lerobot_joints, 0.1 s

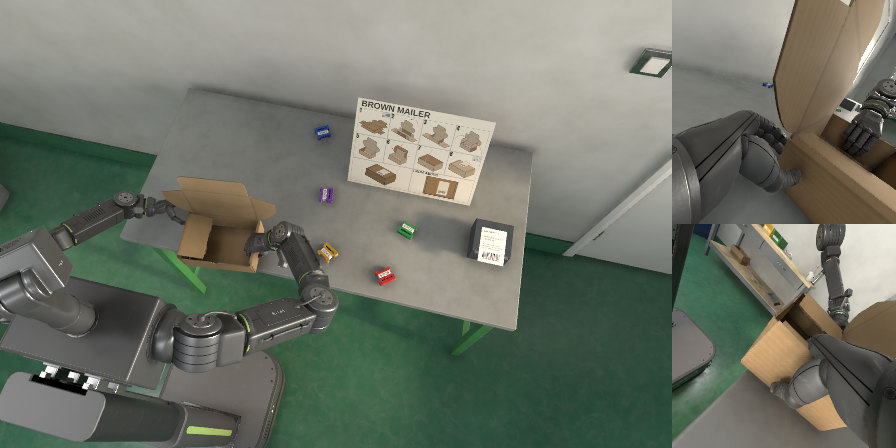R joints 40 43 -71 81 107 -54 -87, 423 -134 799, -2 15 -99, -16 98 15, 4, tips 14 30 103, 18 46 104, 4 47 104, -10 46 102, -23 47 92. L joints 31 37 -59 66 139 -44 -37, 484 99 837, -33 -82 -46, -92 40 -5, 30, tips 12 -17 104, 17 -61 105, 4 -58 105, -11 -53 102, -23 -55 92. Torso joints 802. Base. Camera -38 -548 2237, 39 12 -91, 24 -97 -3
{"right_j1.pos": 39.8, "right_j2.pos": 43.1, "right_j3.pos": -71.2, "right_j4.pos": 81.3, "right_j5.pos": 107.2, "right_j6.pos": -53.9, "right_j7.pos": -86.7, "right_grip.pos": 5, "right_thumb_x.pos": 14.4, "right_thumb_y.pos": 30.2, "right_thumb_z.pos": 102.9, "right_index_x.pos": 18.0, "right_index_y.pos": 46.4, "right_index_z.pos": 104.5, "right_middle_x.pos": 3.5, "right_middle_y.pos": 46.7, "right_middle_z.pos": 103.8, "right_ring_x.pos": -10.3, "right_ring_y.pos": 46.4, "right_ring_z.pos": 101.5, "right_little_x.pos": -23.3, "right_little_y.pos": 46.6, "right_little_z.pos": 91.7, "left_j1.pos": 30.9, "left_j2.pos": 36.7, "left_j3.pos": -58.6, "left_j4.pos": 66.0, "left_j5.pos": 139.3, "left_j6.pos": -43.6, "left_j7.pos": -36.7, "left_grip.pos": 37, "left_thumb_x.pos": 11.9, "left_thumb_y.pos": -17.4, "left_thumb_z.pos": 103.7, "left_index_x.pos": 17.4, "left_index_y.pos": -60.6, "left_index_z.pos": 105.3, "left_middle_x.pos": 3.6, "left_middle_y.pos": -58.5, "left_middle_z.pos": 105.1, "left_ring_x.pos": -10.8, "left_ring_y.pos": -53.5, "left_ring_z.pos": 102.2, "left_little_x.pos": -23.2, "left_little_y.pos": -55.2, "left_little_z.pos": 92.1, "t1.pos": 801.9, "forward.pos": 0.0, "left.pos": 0.0, "turn_left.pos": 0.0}

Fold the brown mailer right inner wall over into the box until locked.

{"right_j1.pos": 39.0, "right_j2.pos": 42.2, "right_j3.pos": -71.0, "right_j4.pos": 79.1, "right_j5.pos": 107.9, "right_j6.pos": -53.9, "right_j7.pos": -88.4, "right_grip.pos": 0, "right_thumb_x.pos": 15.9, "right_thumb_y.pos": 51.9, "right_thumb_z.pos": 93.3, "right_index_x.pos": 16.9, "right_index_y.pos": 35.4, "right_index_z.pos": 99.8, "right_middle_x.pos": 3.8, "right_middle_y.pos": 42.9, "right_middle_z.pos": 102.6, "right_ring_x.pos": -10.0, "right_ring_y.pos": 43.7, "right_ring_z.pos": 100.5, "right_little_x.pos": -22.6, "right_little_y.pos": 44.5, "right_little_z.pos": 91.0, "left_j1.pos": 30.9, "left_j2.pos": 37.9, "left_j3.pos": -58.0, "left_j4.pos": 65.9, "left_j5.pos": 139.7, "left_j6.pos": -44.9, "left_j7.pos": -36.7, "left_grip.pos": 35, "left_thumb_x.pos": 11.9, "left_thumb_y.pos": -18.4, "left_thumb_z.pos": 103.7, "left_index_x.pos": 17.4, "left_index_y.pos": -59.4, "left_index_z.pos": 105.2, "left_middle_x.pos": 3.7, "left_middle_y.pos": -58.0, "left_middle_z.pos": 105.1, "left_ring_x.pos": -10.7, "left_ring_y.pos": -54.1, "left_ring_z.pos": 102.1, "left_little_x.pos": -23.1, "left_little_y.pos": -55.0, "left_little_z.pos": 92.1, "t1.pos": 800.8, "forward.pos": 0.1, "left.pos": 0.0, "turn_left.pos": 0.0}
